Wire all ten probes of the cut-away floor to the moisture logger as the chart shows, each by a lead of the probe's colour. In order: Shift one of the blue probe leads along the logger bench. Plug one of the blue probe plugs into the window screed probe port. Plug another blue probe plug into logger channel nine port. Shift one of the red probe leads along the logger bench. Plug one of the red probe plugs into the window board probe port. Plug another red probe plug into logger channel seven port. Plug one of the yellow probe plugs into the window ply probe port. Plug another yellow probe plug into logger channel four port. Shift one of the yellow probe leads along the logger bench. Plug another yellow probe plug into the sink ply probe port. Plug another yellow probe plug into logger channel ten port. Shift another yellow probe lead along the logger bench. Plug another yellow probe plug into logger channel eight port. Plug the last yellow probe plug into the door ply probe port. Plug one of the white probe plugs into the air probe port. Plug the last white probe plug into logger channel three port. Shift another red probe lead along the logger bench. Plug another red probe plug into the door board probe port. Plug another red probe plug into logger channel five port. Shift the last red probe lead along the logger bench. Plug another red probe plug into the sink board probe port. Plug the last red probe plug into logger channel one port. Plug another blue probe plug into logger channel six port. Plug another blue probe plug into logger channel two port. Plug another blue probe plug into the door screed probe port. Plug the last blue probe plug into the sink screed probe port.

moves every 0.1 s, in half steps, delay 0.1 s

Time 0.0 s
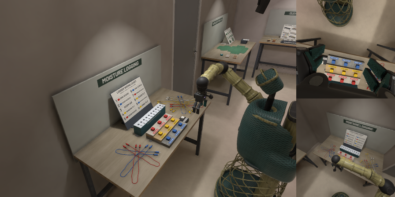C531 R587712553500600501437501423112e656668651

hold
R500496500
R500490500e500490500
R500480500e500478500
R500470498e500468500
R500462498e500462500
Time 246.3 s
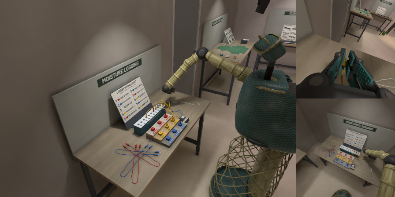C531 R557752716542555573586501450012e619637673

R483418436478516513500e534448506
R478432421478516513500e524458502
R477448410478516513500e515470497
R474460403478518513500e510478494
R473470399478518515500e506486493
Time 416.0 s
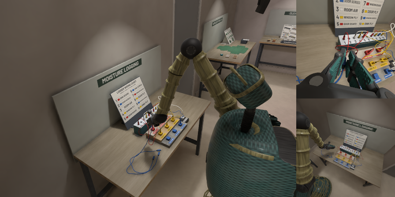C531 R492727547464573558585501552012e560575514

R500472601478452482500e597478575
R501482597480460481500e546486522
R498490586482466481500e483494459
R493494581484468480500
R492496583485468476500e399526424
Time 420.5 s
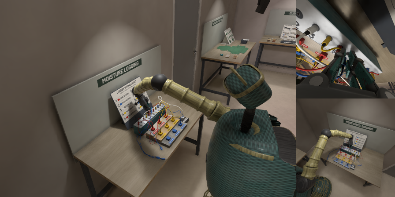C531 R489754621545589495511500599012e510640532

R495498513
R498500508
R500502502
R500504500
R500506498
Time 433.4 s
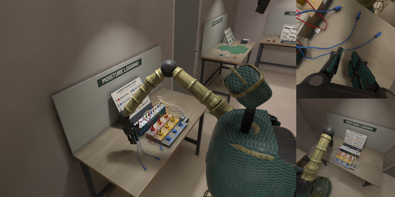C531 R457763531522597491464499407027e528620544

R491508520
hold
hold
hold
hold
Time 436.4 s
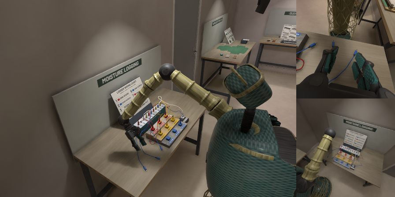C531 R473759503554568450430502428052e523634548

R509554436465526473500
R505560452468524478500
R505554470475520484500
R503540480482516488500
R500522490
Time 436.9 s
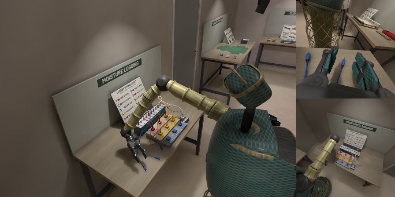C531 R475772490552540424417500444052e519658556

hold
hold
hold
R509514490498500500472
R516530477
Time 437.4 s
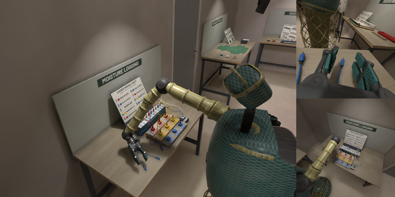C531 R475774489550538422416500446052e518660556

R516536477
R510532486500502502500
R506526493
R502516499
R500508500
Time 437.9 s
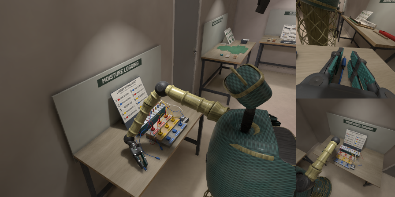C531 R478783485550537421416499446024e517665556

hold
hold
R500502498500500500476
hold
hold
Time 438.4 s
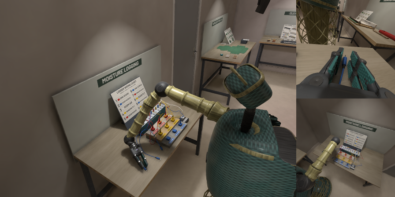C531 R478783485550537422416500446012e517666556

hold
hold
hold
R500478500
R500452500502496500500
R500428502509482506500e504432483
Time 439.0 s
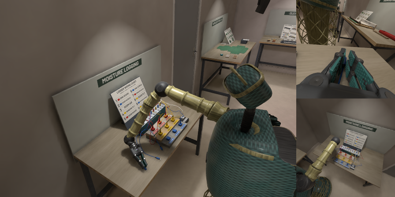C531 R478780485550537422416500446012e518661556

R501416504514466512500
R503414505515456514500
R503420505517450516500
R502422507516448518500
R503422511514448520500
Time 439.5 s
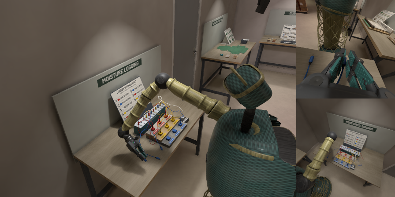C531 R478759487567553448440499420012e517637542

R507424514511448521500
R504424515511448523500e523416454
R505426522509448523500
R504430534506448524500
R504438544503448523500
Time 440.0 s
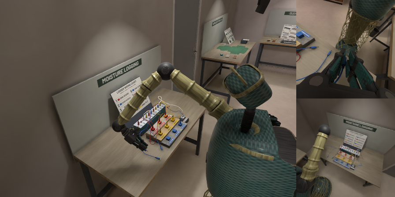C531 R480738492569571488483499401012e524614531

R503444554501448523500
R503454564498448524500e560446523
R501462572496450524500e565456538
R500470578494450523500e567464547
R499476580492450523500e571472556
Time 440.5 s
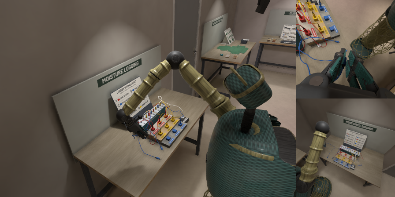C531 R480726509550585516531499405012e541600538

R499482582490450522500e574482567
R498486584487448521500e580494579
R496492585485448519500e580508587
R493496587483450519500e582522594
R491500586482450516500e582534596
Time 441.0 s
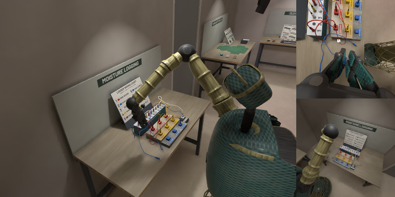C531 R480722532522595522572499431012e563600559

R493502587482450514500e582546596
R491504586480450514500e578558593
R489508586479450511500e573568590
R489510586477452509500e563576581
R486512583476452506500e551580570
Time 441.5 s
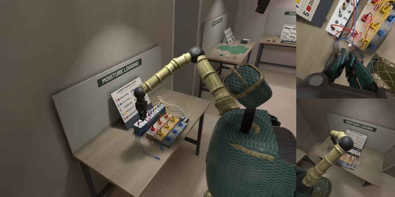C531 R478723556503600507596500472012e583617584

R485518581477450503500e535582560
R485522579477450501500
R484528574478450499500
R485534570478450499500
R484542564479450495500
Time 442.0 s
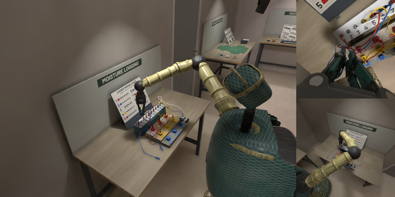C531 R474729578503599485598499519012e586637595

R484550558479450493500
R484556541482454491500
R487556528484460490500e440554494
R489546512487468493500
R493534504493478494500
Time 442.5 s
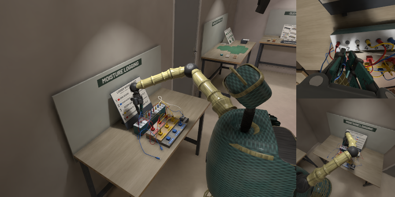C531 R471744591521593471582500557012e572652595

R498516500497488497500
hold
R500498498
hold
R498500500
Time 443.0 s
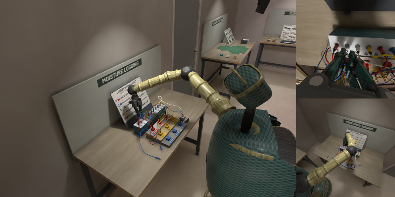C531 R470747591525592470577500564012e569654594

R493508504502500500500
R489514510
R487520511
R487524511
R492522506502500500500
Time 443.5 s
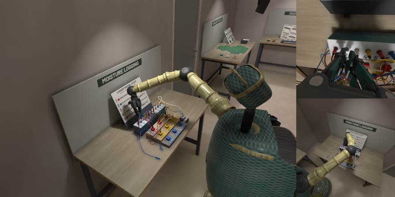C531 R468751593525592470577500564012e565656593

R498520500
R500514498
R500508498
R499506498
R499506498
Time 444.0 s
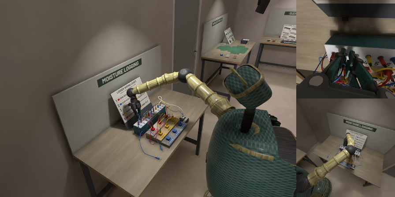C531 R467755594525592471577500564012e564658593

hold
hold
R500506500
R500510500
R500512500
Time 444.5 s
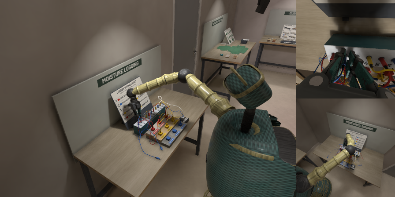C531 R467756594525592471577500564012e563658593

R500514500
R500516500
R500518498
R500522498
R500524500
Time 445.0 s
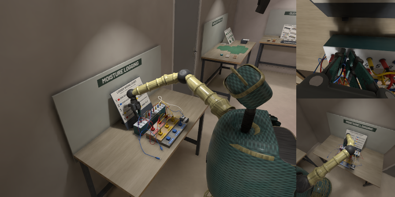C531 R467758594525592470577500564012e562659593

R500524500
hold
hold
R500506500
R500498500
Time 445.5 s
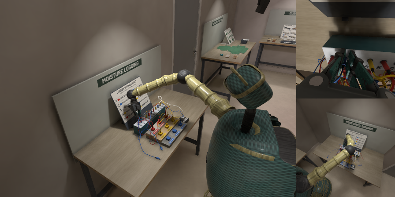C531 R467759594525592470577500564012e562660593

hold
R500498500502500500515
hold
hold
R500498500
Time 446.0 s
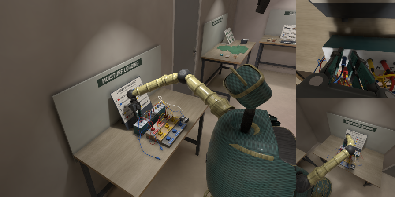C531 R467759594525593471577499564027e563659593

R500494500
R498476501
R492454500498502501500e510490502
R482436491487510511500
R472428481476518521500
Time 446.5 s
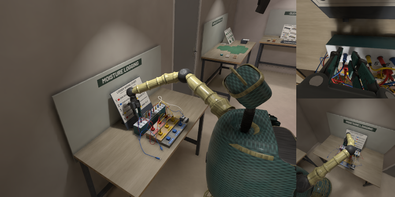C531 R465750594520592467579505561027e566657594

R467430474469526527500
R464436469464534528520
R467438467465538526500
R469436466465540524500
R476438465466542523500
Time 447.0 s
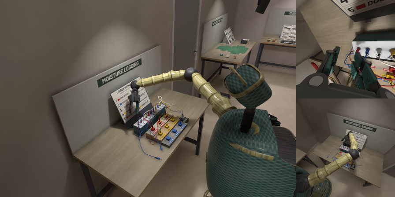C531 R455732586484579441588539528047e581659600

R482442465467544519500
R488448466466546514500
R492454465466548512500
R496462466469550509500
R497470468469550507500
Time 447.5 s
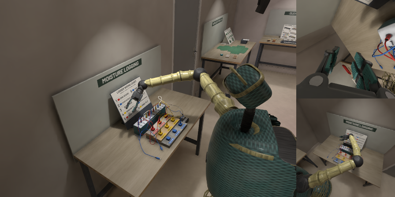C531 R451719577447556437582551476047e600663606

R501476471470550503500e569518513
R506484475471550499500
R510488478472550495500
R511492478473548491500
R513498481478542490500
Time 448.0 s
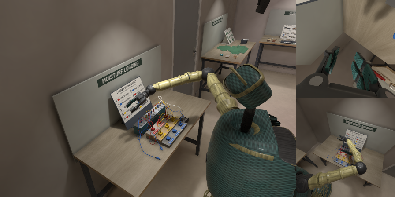C531 R453715571422543455561538430047e615662607

R514502485482536489500
R514504485482532488500
R514508485482530488500
R516510485485532486500
R518514486484532482500
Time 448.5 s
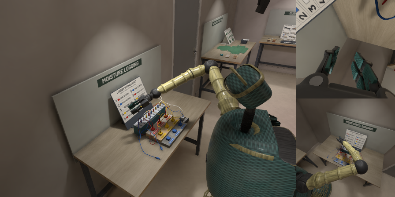C531 R457717567415546474537518409047e614640601

R525520481481536477500
R529532480480540472500
R534540479480540471500
R536546478479540466500
R539550476478538464500
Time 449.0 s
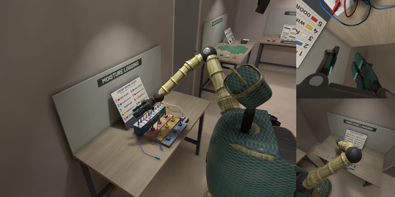C531 R466726563422563494502493400047e598608581

R540554473476536461500
R542558471477534457500
R542558471478532456500
R545558468478530456500
R545556466476528455500
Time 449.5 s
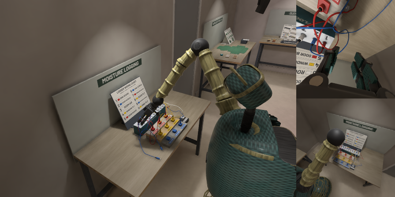C531 R478741556449586499465478409047e574590555

R545554466474524453500
R546552464474522453500e402498410
R546548462475520451500e410512423
R549544460473518450500e412524431
R549540460473514450500e415534444
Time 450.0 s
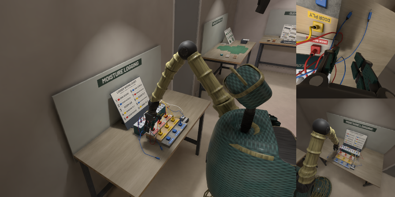C531 R491753548488598483436479426047e549590533

R545536459471512450500
R543532459471510450500
R542526461469508449500
R542520463467506449500
R538520464468504453500
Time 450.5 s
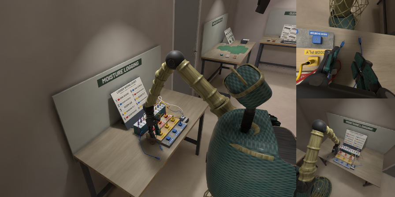C531 R503760538527586457422493438047e531604528

R530532468474502463500
R523544475481502475500
R513548481489500487500
R507544487
R504526493
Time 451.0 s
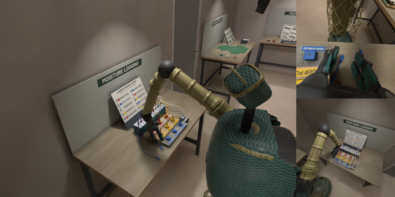C531 R508771532542572445421500439047e522619533

R501506496500500500500
hold
R500500500
hold
hold
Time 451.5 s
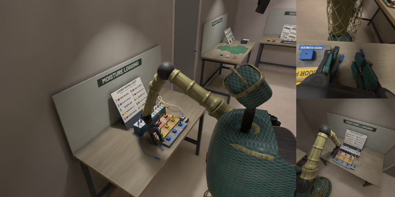C531 R508772532542572445421500439047e521620533

R508508494502506500474
R515518489505514503500
R519522490507518506500
R519520490507518506500e510496511
R513522491505514503500
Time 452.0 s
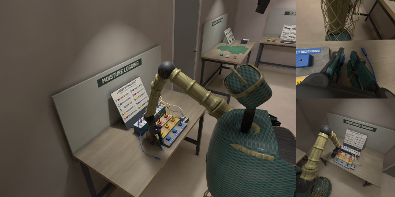C531 R512777530533575444414500449021e523620536

R506524493
R503522497502504500500
R502516500
hold
R500500500
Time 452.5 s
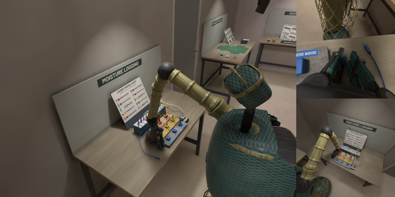C531 R513781529531577443412500453021e522622537

R499498498500498500479
hold
R500500500
hold
hold
hold
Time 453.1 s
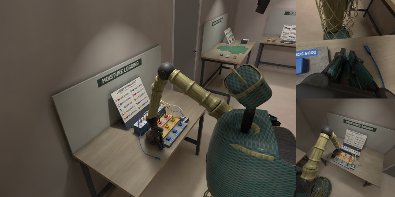C531 R513781529531576444412500452012e522622537

R500478500
R500456500500498502500
R502448499501484502500
R504454499503468503500
R504464499505456503500
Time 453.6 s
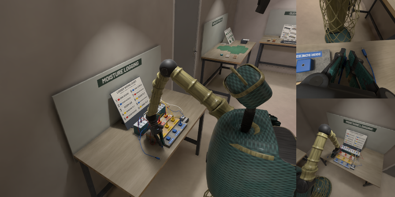C531 R513772530536578449419499442012e525614531

R504472501507450504500
R506476501507448506500
R508474502508446510500
R508472502507448512500
R506472501507448514500e510460434
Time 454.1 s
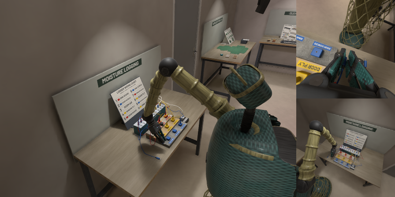C531 R515764530549584475456499410012e524605514

R507472504506448516500
R507472506506450518500
R508472508503452521500
R512472511500452525500
R515472516499454529500
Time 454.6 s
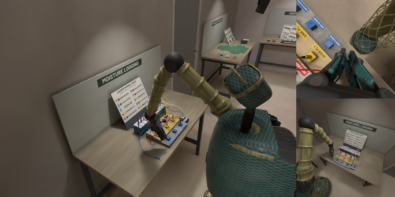C531 R517757532538593500502499400012e533592504

R518474521497456530500
R520480528492460531500
R523486532490462533500
R524496535487464536500
R524502535485468536500e601492627
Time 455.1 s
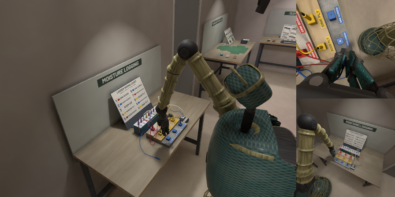C531 R523752540506600502540499409012e556581523

R523506532484474531500e600508629
R518510527483480529500e602522630
R515512524483482527500e605534628
R515514522484486525500e608546625
R514516518484488523500e609556619
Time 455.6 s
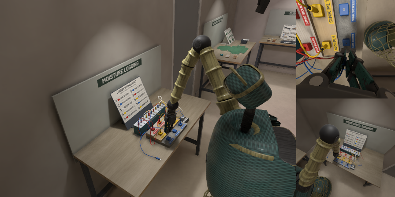C531 R528755547480597485558499418012e585588558

R511518515485490521500e607566610
R508520510485492519500e596570595
R503518505488494516500e577564574
R501510502492496508500e544538539
Re514510512
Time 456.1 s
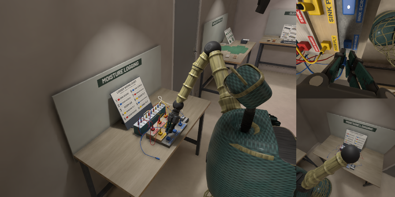C531 R530760550467590471564499423012e608604580

hold
hold
hold
hold
R503506503499500504500
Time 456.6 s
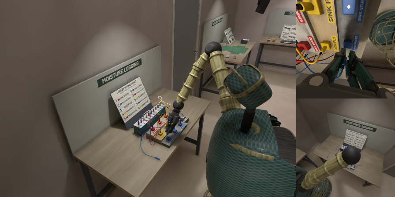C531 R530760550467590471564499423012e608604580

R510514509496500507500
R516522512493500511500
R516526512494500509500
R509524506497500505500
R502520500
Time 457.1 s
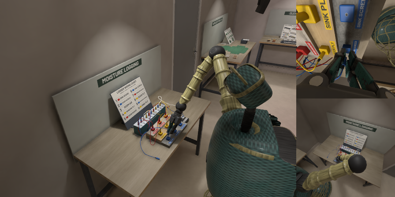C531 R533766553460586467564500423012e619615589

R499514496
R501508496
R500506498
R501506502
R500504502
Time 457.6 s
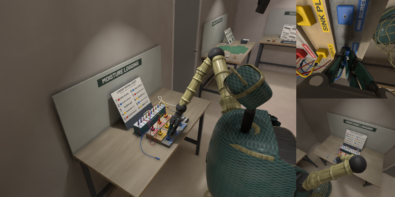C531 R533769553460586468564501423012e618618590

hold
R499500498
hold
hold
R499504498
